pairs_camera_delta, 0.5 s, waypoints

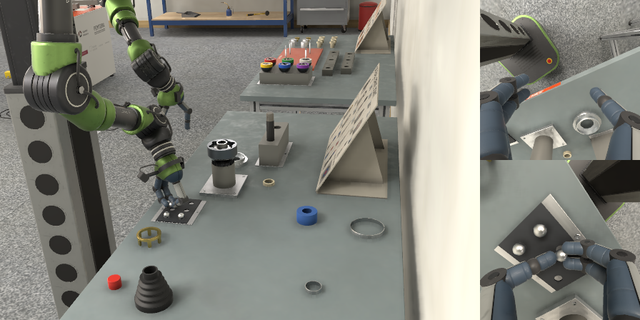R -180 126 1427, 4 91 41, -65 -29 70, 7, tips 0 -13 128, 12 11 130, -12 11 130. L -210 -96 1705, 5 91 41, 72 -31 62, 87, tips 0 53 145, 12 -51 147, -12 -51 147. Base. Camera 706, -5 -91 -41

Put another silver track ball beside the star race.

R: position x=+112 y=-168 z=+10 grip=-7 thumb thumb_x=+0 thumb_y=+2 thumb_z=-1 index index_x=+0 index_y=-3 index_z=-1 middle middle_x=+0 middle_y=-2 middle_z=-1 | L: position x=+0 y=+0 z=+0 grip=+1 thumb thumb_x=+0 thumb_y=+0 thumb_z=+0 index index_x=+0 index_y=+0 index_z=+0 middle middle_x=+0 middle_y=-1 middle_z=+0 | base forward=+0 left=+0 turn_left=+0.0
